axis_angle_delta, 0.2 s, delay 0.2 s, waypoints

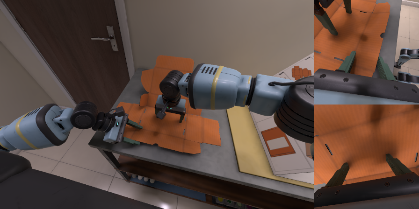R 541 41 835, 8 0 -100, 3 100 0, 99. L 418 153 841, 20 -69 -69, -98 -13 -15, 57. Base. Head 13 47. Camera 197 18 1288, 66 16 -73, 23 -97 0

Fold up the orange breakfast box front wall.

right position: -0.2 -0.1 -1.1; rotation: -0.78 0.60 0.17 0.5; gripper: 10.0
left position: 1.7 -0.2 2.8; rotation: -0.01 -0.69 0.73 0.7; gripper: 5.0
base: 0.0 0.0 0.0
head: 0.3 -0.2
